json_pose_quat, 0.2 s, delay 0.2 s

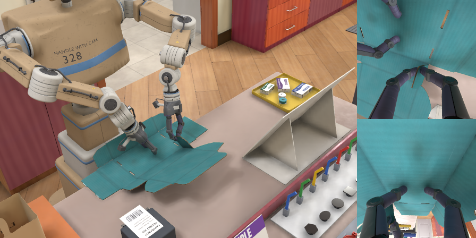R 439 5 816, 0 43 -90, -100 -1 0, 35, tips 0 -28 143, 0 24 144. L 504 82 860, 27 -20 -94, -26 93 -28, 0, tips 0 15 144, 0 -1 144. Base. Camera 1440 -684 1846, -61 52 -60, 67 74 -5
{"right": {"position": [0.439, 0.005, 0.816], "rotation": [0.157, -0.694, 0.684, 0.157], "gripper": 0.035, "thumb": [0.000, -0.028, 0.143], "index": [0.000, 0.024, 0.144]}, "left": {"position": [0.504, 0.082, 0.860], "rotation": [0.122, -0.147, 0.974, -0.123], "gripper": 0.000, "thumb": [0.000, 0.015, 0.144], "index": [0.000, -0.001, 0.144]}, "base": [0.000, 0.000, 0.000]}

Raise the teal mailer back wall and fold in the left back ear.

{"right": {"position": [0.434, 0.003, 0.804], "rotation": [0.144, -0.693, 0.688, 0.162], "gripper": 0.052, "thumb": [0.000, -0.034, 0.145], "index": [0.000, 0.034, 0.147]}, "left": {"position": [0.483, 0.069, 0.836], "rotation": [0.106, -0.248, 0.955, -0.123], "thumb": [0.000, -0.002, 0.136], "index": [0.000, 0.027, 0.124]}}
